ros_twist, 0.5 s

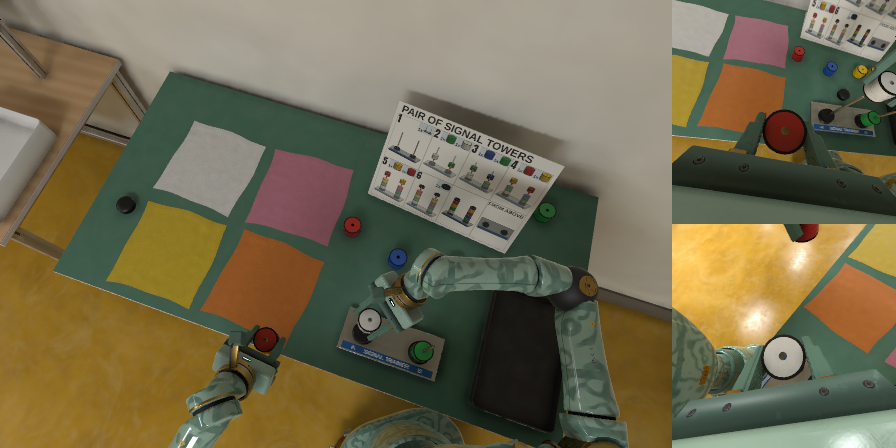R 452 58 1054, -15 63 -76, 97 24 0, 49. L 478 264 1075, 51 -43 -75, -65 -76 0, 49. Base. Camera 342 155 2005, 34 -10 -94, -28 -96 0

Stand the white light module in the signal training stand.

right_twist: {linear: {x: 0.001, y: 0.002, z: -0.032}, angular: {x: 0.00, y: 0.00, z: 0.00}}
right_gripper: {position: 0.043}
left_twist: {linear: {x: 0.000, y: 0.000, z: 0.000}, angular: {x: 0.00, y: 0.00, z: 0.00}}
left_gripper: {position: 0.044}
cmd_vel: {linear: {x: 0.000, y: 0.000}, angular: {z: 0.000}}
